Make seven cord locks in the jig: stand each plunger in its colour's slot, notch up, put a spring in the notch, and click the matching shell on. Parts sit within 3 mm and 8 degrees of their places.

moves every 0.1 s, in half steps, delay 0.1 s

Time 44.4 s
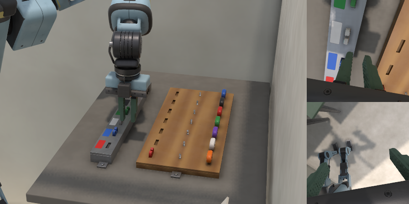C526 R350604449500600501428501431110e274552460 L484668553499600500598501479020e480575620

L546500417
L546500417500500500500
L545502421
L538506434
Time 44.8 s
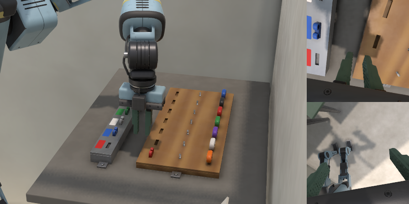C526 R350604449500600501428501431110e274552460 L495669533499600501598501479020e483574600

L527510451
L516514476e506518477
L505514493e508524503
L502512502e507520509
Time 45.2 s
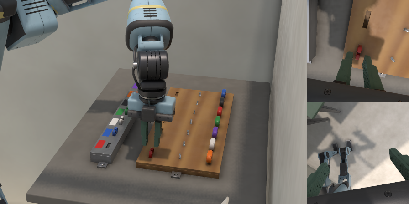C526 R350604449500600501428501431110e274553460 L498671529499600500598501479020e485578594

Le505512508
hold
hold
hold
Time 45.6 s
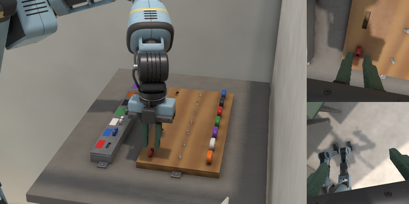C526 R350604449500600501428501431110e274552460 L498672529499600500598501479020e485580595

hold
L500512500
L498522500
L498524500
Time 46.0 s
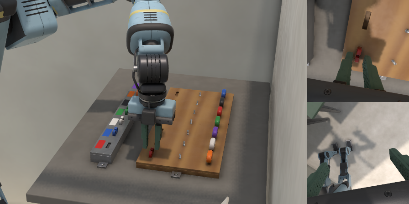C526 R350604449500600501428501431110e274552460 L498674529499600500598501479020e485581594

L500518500
L500510500
L500506500
L500502500
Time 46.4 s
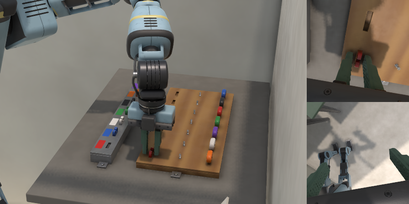C526 R350604449500600501428501431110e274552460 L498677529499600500598501479020e486582593

hold
L500500500500500500480
L500500500
hold
hold
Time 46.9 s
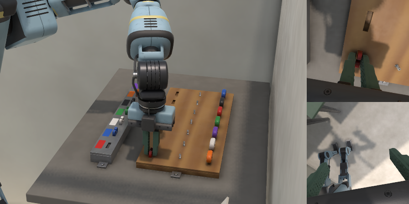C526 R350604449500600501428501431110e274552460 L498677529499600500598501479007e486582593

L500498500
L500486500
L498474500
L488460501
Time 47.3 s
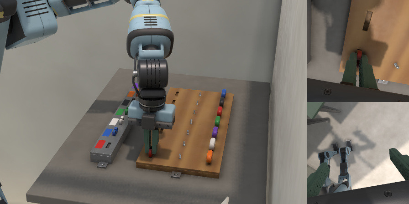C526 R350604449500600501428501431110e274552460 L497674529499600500598501479007e485581594

L473452507
L445462511
L419478518
L407490519e492480519
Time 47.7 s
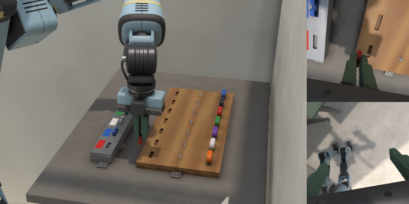C526 R350604449500600501428501431110e274552460 L486667531500600500598501479007e483574598

L409500519
L427512515
L449518511
L473522507
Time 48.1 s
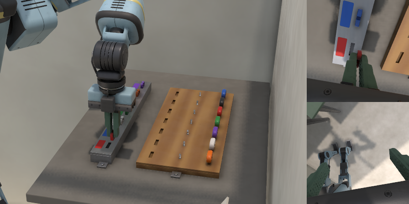C526 R350604449500600501428501431110e274552460 L471668535500600501598500479007e482572599

L492520503
L500512500
L502506498
hold
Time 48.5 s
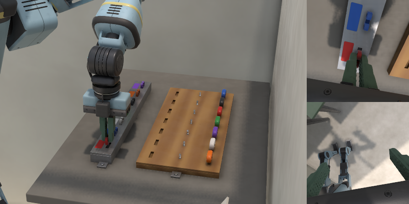C526 R350604449500600501428501431110e274552460 L470671535499600501598501479007e483573597

L500500500
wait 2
L500502500
L502506500
L502508502
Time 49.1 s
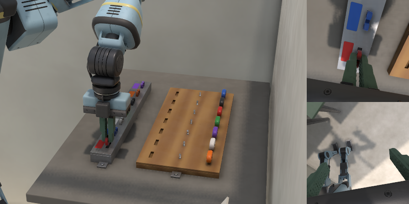C526 R350604449500600501428501431110e274552460 L470672535499600501598501479007e483573597

L500510502
L498510500e504510500
L498510500e506516503
L500506500e504510504
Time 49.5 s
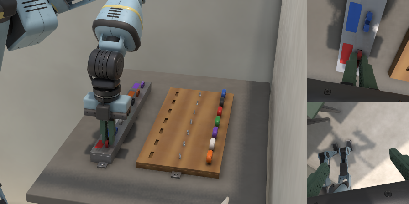C526 R350604449500600501428501431110e274553460 L470674535499600501598501479007e484575597

Le502504504
hold
hold
L500500500500500500513
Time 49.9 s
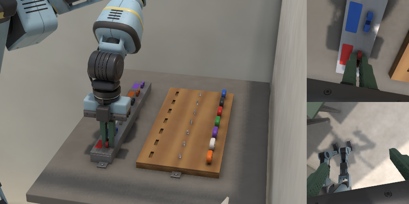C526 R350604449500600501428501431110e274553460 L470674535499600501598501479007e484576597

hold
hold
hold
L500492500
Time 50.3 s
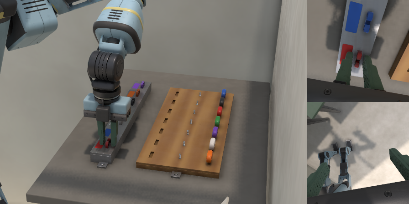C526 R350604449500600501428501431110e274553460 L470674535499600501598501479020e484576597

L500478500
L516468496
L541466492
L569474485
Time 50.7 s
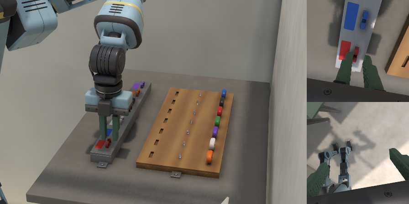C526 R350604449500600501428501431110e274553460 L474668534499600500598501479020e483574600

L593488481
L603498480
L605502480
L605502480
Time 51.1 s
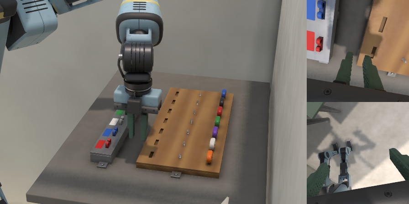C526 R350604449500600501428501431110e274553460 L497667529499600500598501479020e484577598

L605502480
L593508481e509534469
L571520485
L543528492
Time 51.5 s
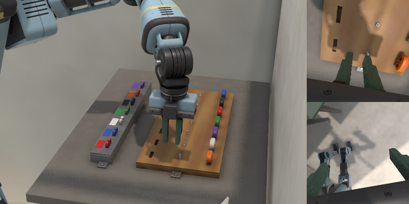C526 R350604449500600501428501431110e274553460 L514669526498600500598502479020e486584591

L518522496
L502514500
L500508500
hold
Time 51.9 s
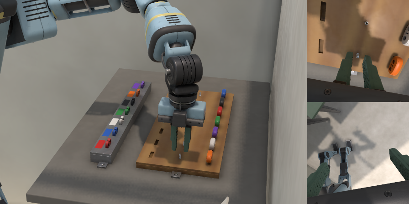C526 R350604449500600501428501431110e274553460 L516672525499600500598501479020e487586589

L500502500
hold
hold
L500508500
L500514500
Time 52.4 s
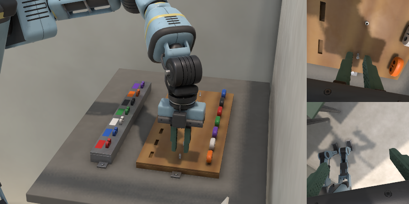C526 R350604449500600501428501431110e274553460 L516673525499600500598501479020e487587589

L500516500
L500512498
hold
L500502500
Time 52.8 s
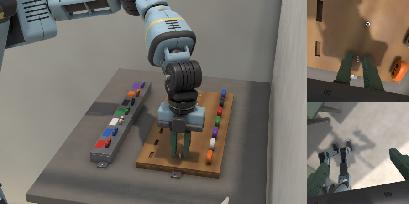C526 R350604449500600501428501431110e274553460 L516676525499600500598501479020e487588588

L500502500500500500480
hold
L500500500
hold
L500498500
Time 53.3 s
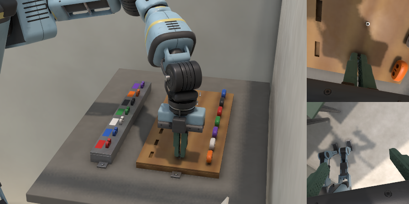C526 R350604449500600501428501431110e274553460 L516676525499600500598501479004e487588588

L500488500
L498472500
L486452503
L467442507
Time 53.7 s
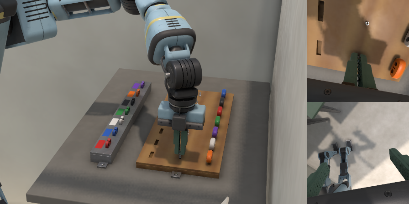C526 R350604449500600501428501431110e274553460 L515670525499600500598501479004e486585590

L435454514
L408476521e492470545
L394490524
L390496523
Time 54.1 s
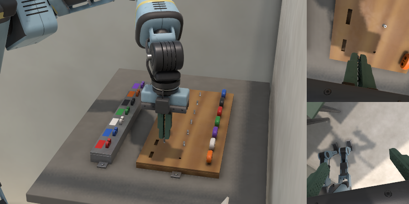C526 R350604449500600501428501431110e274553460 L500664529500600500598500479004e484577599

L390500523
L394500522
L407502519
L427506517
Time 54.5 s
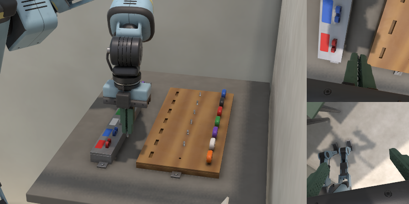C526 R350604449500600501428501431110e274553460 L477663534500600500598500479004e482572602

L461512510
L486516503
L498512500
L502506500
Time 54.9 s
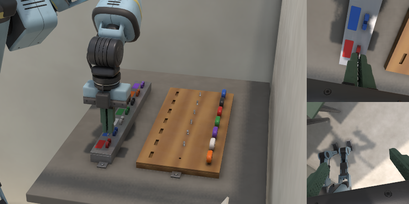C526 R350604449500600501428501431110e274553460 L470666536499600501598501479004e482572601

hold
hold
hold
L500504498
L500508498
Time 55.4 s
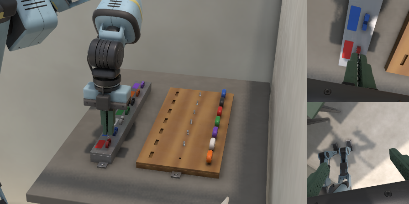C526 R350604449500600501428501431110e274553460 L470667536499600501598501479004e482572601

L500510500
L500510500
L500510500
L500512500
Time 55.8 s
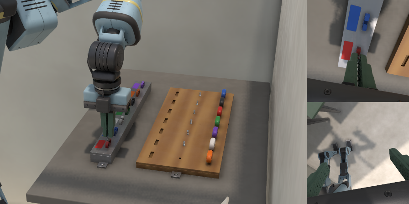C526 R350604449500600501428501431110e274553460 L470669536499600501598501479004e483573600

L500510500
L500508500
L500506500
hold
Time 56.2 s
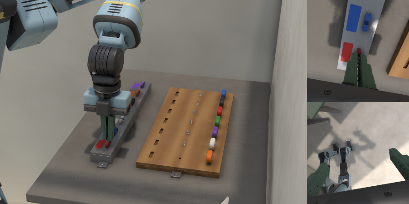C526 R350604449500600501428501431110e274553460 L470671536499600501598501479004e483574599

L500500500
hold
L500500500500500500514
hold
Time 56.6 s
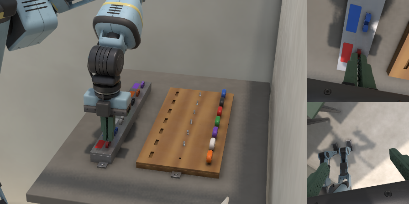C526 R350604449500600501428501431110e274553460 L470671536499600501598501479006e483574599

L500500500
hold
L500498500
L500490500
L504482502
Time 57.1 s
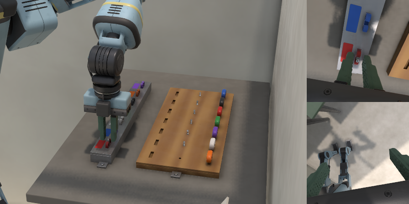C526 R350604449500600501428501431110e274553460 L470671536499600501598501479018e483573599

L528480503
L559484506e503510532
L585492510e507522533
L604498512
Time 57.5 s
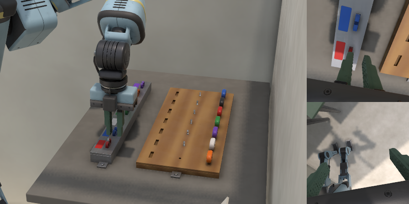C526 R350604449501600501428501431110e274552460 L478667537499600500598501479018e483575605

L612500513
L612502513
L612502513
L608504512
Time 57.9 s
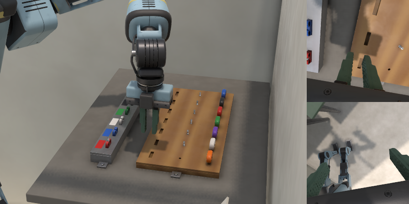C526 R350604449500600501428501431110e274552460 L505667539499600500598501479018e485580606

L587514510
L563524506
L532526503
L510520501
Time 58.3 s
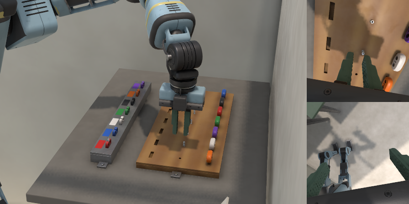C526 R350604449500600501428501431110e274552460 L519671541498600500598502479018e486584602

L500512500
hold
L500502500
hold
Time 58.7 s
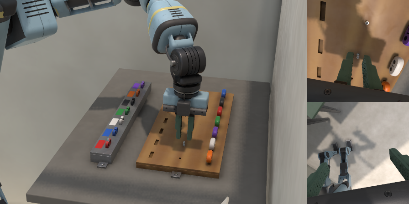C526 R350604449500600501428501431110e274552460 L519673541499600500598501479018e487585602

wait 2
L500508500
L500514500
L500516500
L500512500
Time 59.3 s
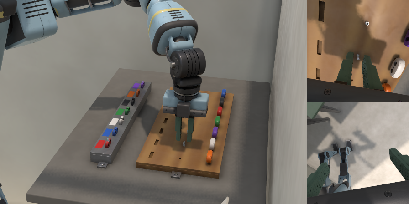C526 R350604449500600501428501431110e274552460 L519674541499600500598501479018e487586601

hold
L500502500
L500502500500500500482
hold
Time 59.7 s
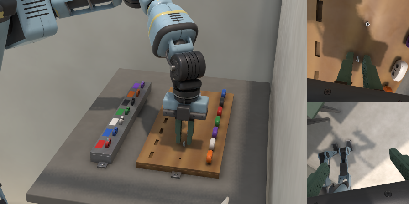C526 R350604449500600501428501431110e274552460 L519676541499600500598501479011e487586601

hold
hold
L500498500
L500486500
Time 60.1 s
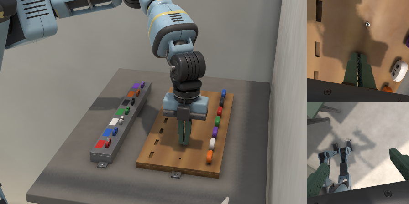C526 R350604449500600501428501431110e274552460 L519676541499600500598501479004e487586601

L498472500
L486454503e494484523
L467444507
L435454514
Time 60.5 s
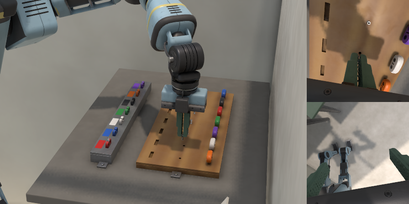C526 R350604449500600501428501431110e274553460 L514666542499600500598500479004e486583606

L407474519500500500500
L394492522
L390498523
L390500525e490496539
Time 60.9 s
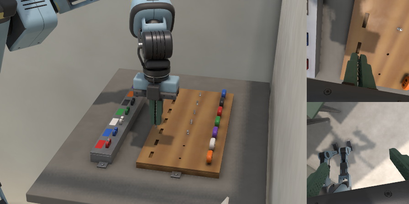C526 R350604449500600501428501431110e274553460 L495664546500600500598500479004e482578616

L394500522e491498535
L407502519
L427506517
L461512508
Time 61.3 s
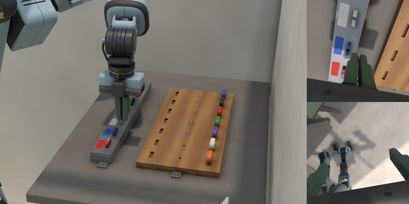C526 R350604449500600501428501431110e274553460 L475664551500600500598500479004e481577621

L488516501
L500512500
L502506500
hold
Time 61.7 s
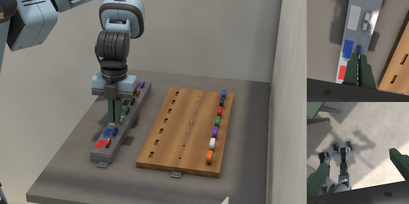C526 R350604449500600501428501431110e274553460 L473667551500600500598501479004e481578620

hold
hold
L500502500
L500506500
L500508502
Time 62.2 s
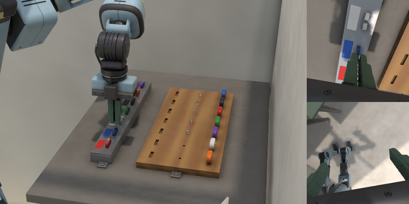C526 R350604449500600501428501431110e274553460 L473667551500600501598501479004e481578620

L500510500
L500510500
L500510500
L500510500
